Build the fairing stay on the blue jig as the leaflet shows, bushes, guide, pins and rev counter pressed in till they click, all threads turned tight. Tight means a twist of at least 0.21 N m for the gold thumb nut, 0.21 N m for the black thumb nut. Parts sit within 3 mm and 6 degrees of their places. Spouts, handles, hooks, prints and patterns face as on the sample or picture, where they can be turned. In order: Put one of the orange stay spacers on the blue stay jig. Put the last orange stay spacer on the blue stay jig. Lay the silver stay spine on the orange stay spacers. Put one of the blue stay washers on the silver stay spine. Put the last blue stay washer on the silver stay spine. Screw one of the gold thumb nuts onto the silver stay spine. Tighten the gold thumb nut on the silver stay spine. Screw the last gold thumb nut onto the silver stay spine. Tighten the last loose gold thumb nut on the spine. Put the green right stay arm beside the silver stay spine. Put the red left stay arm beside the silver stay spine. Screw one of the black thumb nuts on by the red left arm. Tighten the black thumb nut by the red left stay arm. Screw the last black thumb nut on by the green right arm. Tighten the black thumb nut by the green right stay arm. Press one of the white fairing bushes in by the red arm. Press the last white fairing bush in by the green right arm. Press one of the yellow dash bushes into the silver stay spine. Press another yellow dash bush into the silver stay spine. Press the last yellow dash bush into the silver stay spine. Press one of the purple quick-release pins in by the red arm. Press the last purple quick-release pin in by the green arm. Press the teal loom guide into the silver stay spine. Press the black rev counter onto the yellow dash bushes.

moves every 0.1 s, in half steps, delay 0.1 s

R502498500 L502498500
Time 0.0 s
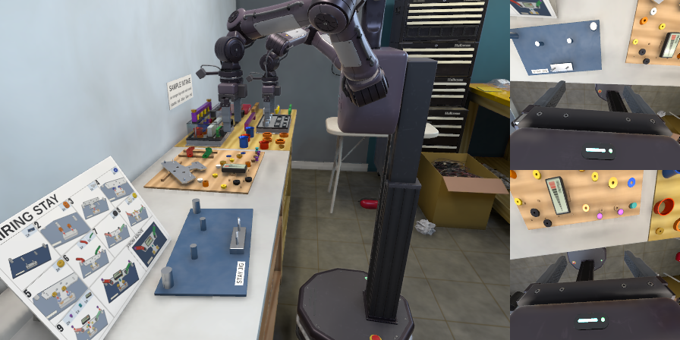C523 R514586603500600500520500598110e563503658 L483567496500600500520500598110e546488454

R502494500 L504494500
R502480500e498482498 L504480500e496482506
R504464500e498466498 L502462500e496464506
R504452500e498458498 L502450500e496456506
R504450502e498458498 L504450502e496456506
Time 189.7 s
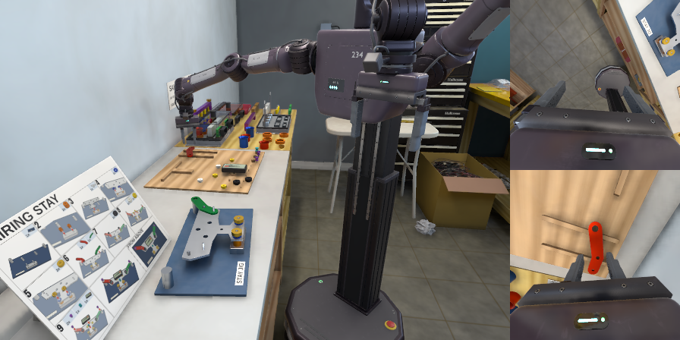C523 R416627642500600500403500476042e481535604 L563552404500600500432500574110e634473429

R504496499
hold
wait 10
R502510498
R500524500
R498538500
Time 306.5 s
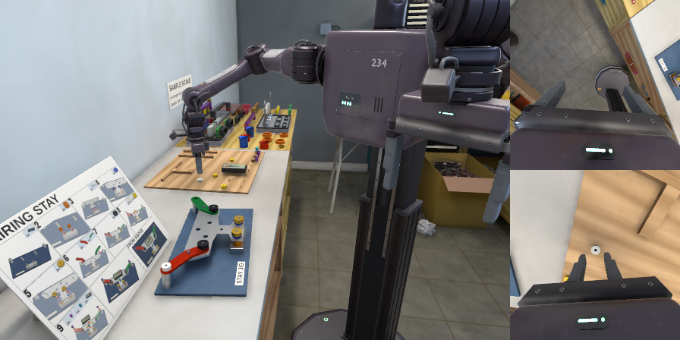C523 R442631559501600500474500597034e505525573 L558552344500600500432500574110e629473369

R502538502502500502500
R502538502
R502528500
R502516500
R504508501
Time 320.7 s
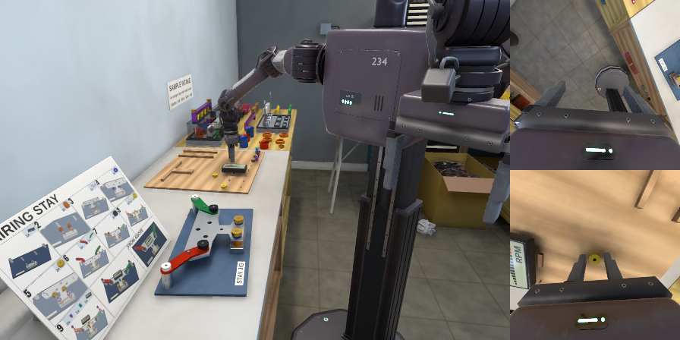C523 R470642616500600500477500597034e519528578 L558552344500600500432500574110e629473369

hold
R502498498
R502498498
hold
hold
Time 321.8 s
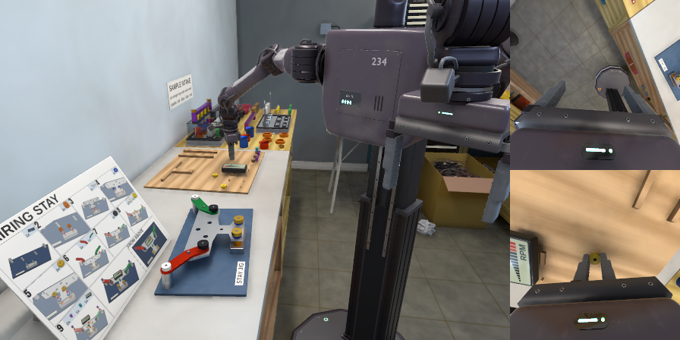C523 R470638616500600500477500597019e521526579 L558552344500600500432500574110e629473369

R501454425500494500500
R499476404500492500500
R498488396500490500500
R499492394498490500500e522500504
R499492394498492500500
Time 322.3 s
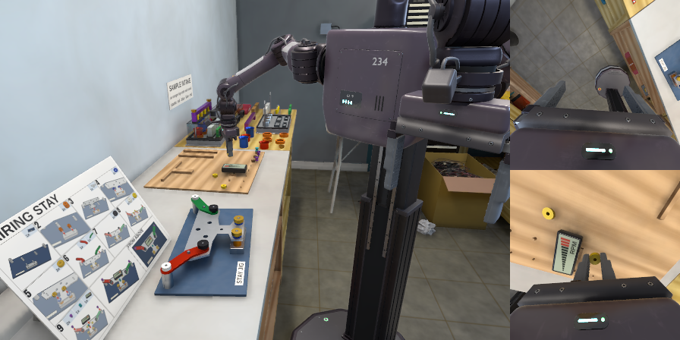C523 R470628595500600501471499596019e530518581 L559552344500600500432500573110e629473369

R498490396498492500500
R498490396500490500500
R499488394500490500500
R499488394500492500500e482510499
R498490396498492500500
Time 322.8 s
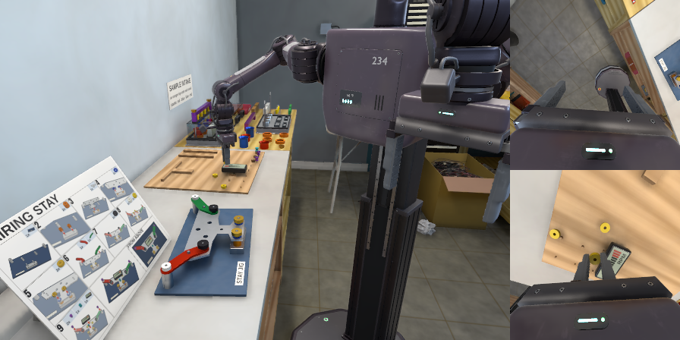C523 R469626566500600500463500593019e530518581 L558552344500600500432500574110e629473369

R498490396498490500500
R500490396500490500500
R501490394500492502500
R499488394500492500500e438516481
R498488396498490500500e429518475
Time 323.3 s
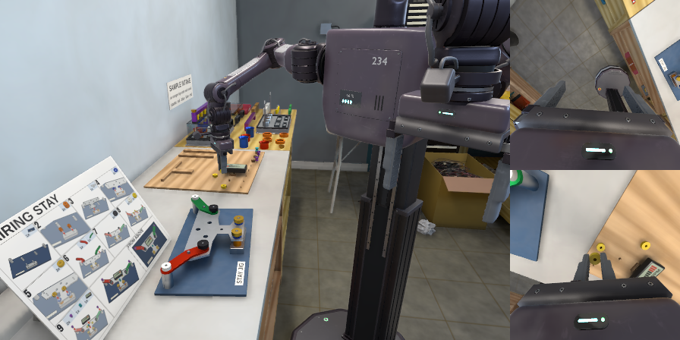C523 R468624537500600500455500589019e519521579 L558552344500600500432500574110e629473369

R498488396498490500500e426514468
R500490396500492500500
R498490396500492500500
R498490396500490500500
R498488396500490500500
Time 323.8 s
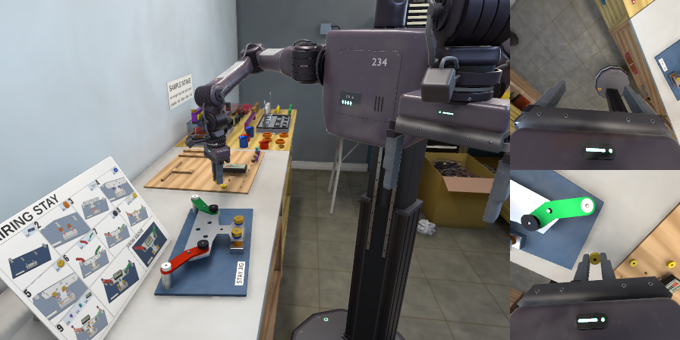C523 R467621508500600500448500585019e498524569 L558552344500600500432500574110e629473369

R499492394498492500500
R500496396498492500500
R500502396500490500500
R500508400500490500500
R499512414500494502500e453500412
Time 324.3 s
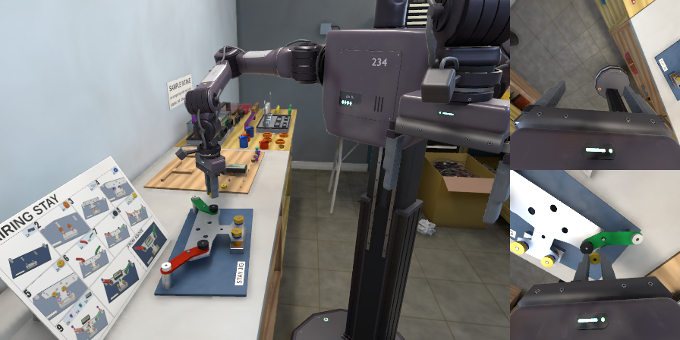C523 R466620479500600500440500580019e477526547 L558552344500600500432500574110e629473369

R500512433500496502500e467500425
R500510455500496500500
R503506474498496500500
R502500490
hold
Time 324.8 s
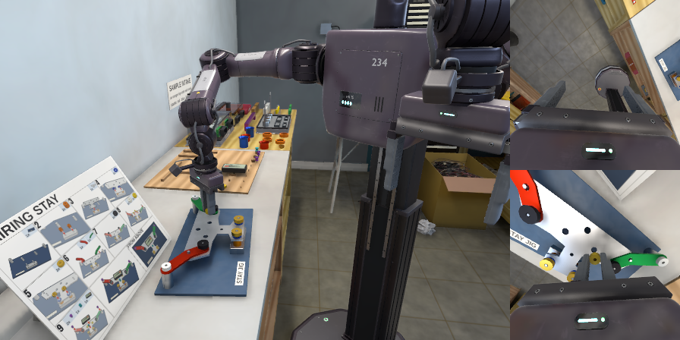C523 R465623462500600500437500577019e470526531 L559552343500600500432500574110e629473369

R502500502
R502500500
hold
hold
hold
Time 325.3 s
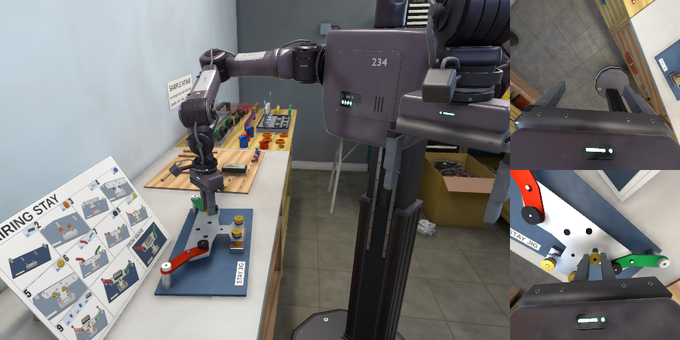C523 R465623462500600500436500577019e469527531 L559552343500600500432500574110e629473369

hold
hold
hold
R499498504
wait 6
R502506500
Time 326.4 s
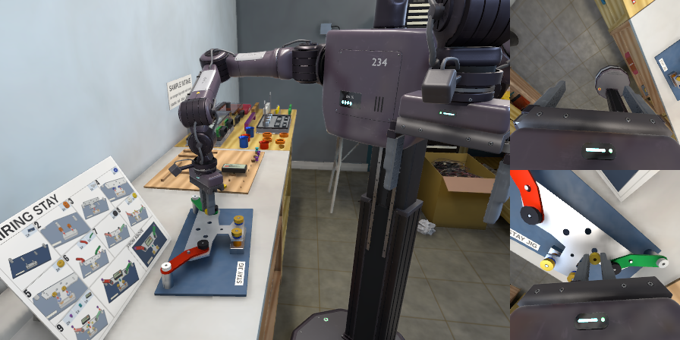C523 R465623463500600500436500577019e470527531 L559552343500600500432500574110e629473369

R504518501
R504526501
R502524500
R502518500
R502514500
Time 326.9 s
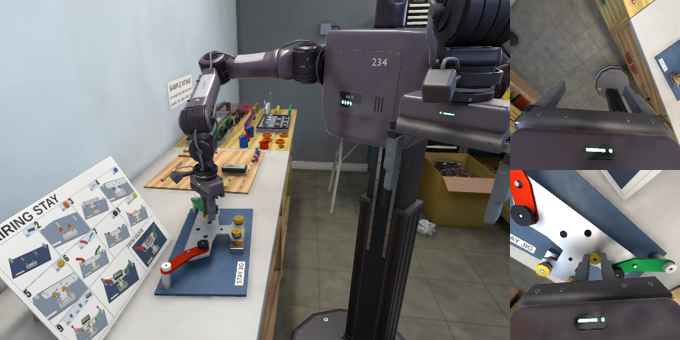C523 R465629462500600500436500577019e469528530 L558552343500600500432500574110e629473369

R502512500
R502510502
R502506502
hold
hold
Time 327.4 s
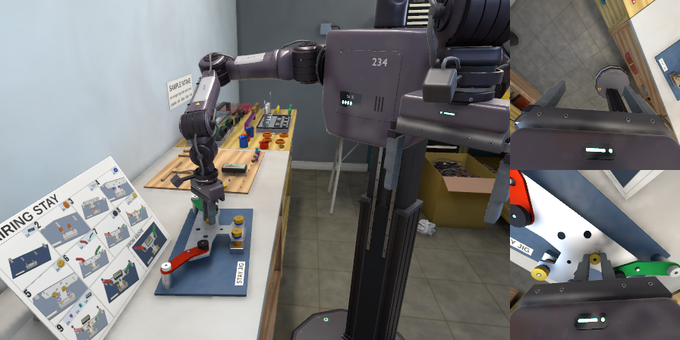C523 R465631462500600500436500577019e469529529 L559552343500600500432500574110e629473369

hold
R502508502
R502514502
R502518502
R502522502
R502522502500500500500
R502524502
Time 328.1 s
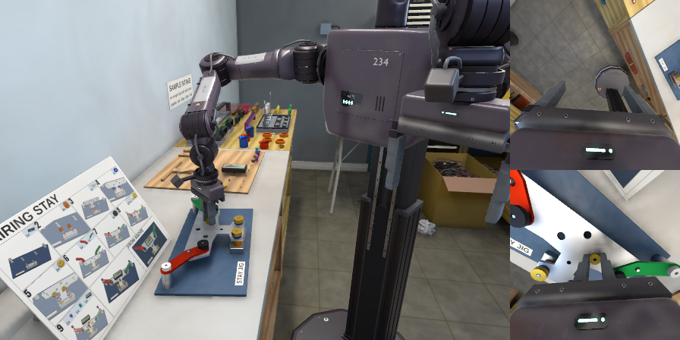C523 R465631462500600500436500577019e469530529 L559552344500600500432500574110e629473369

hold
hold
R504514503
R504506503
R504500503
